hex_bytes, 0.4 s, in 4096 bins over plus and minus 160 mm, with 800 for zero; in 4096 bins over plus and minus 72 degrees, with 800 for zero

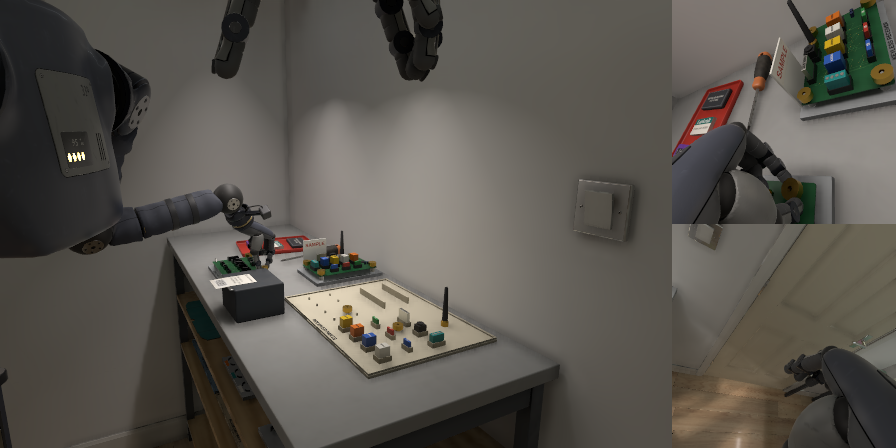R -9 -40 304, 0 100 0, 100 0 6, 96, tips 15 -12 123, 21 106 124, 4 106 125, -13 107 122, -28 104 102. L -197 372 1179, -1 100 0, -52 0 -85, 7, tips 15 -31 124, 15 -62 125, 7 -44 66, -10 -40 59, -21 -40 54. Base. Camera 414, 0 21 98, 100 0 0

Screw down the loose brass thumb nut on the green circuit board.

80080080080080080000080080080080080080080080080080080080080080080080480D7FF7F7800CB3FFF8008008008008008008017FF7E38027F57D87FA7F07E6800800800
